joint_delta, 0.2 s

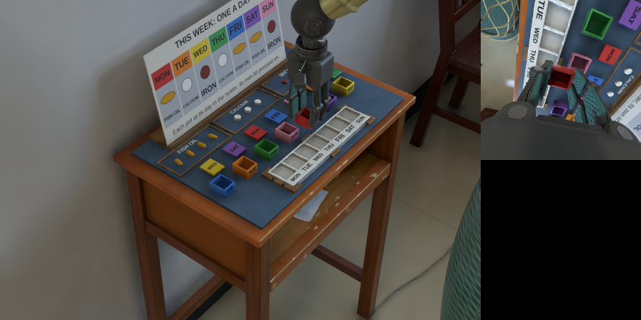R joints 154 12 25 116 -29 -47 -56, 632 -94 883, 0 0 -100, 100 9 0, 39. Torso joints 423. Camera -178 977 1929, 51 -55 -66, -74 -68 -1

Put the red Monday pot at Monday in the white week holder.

R499465534501526504533492
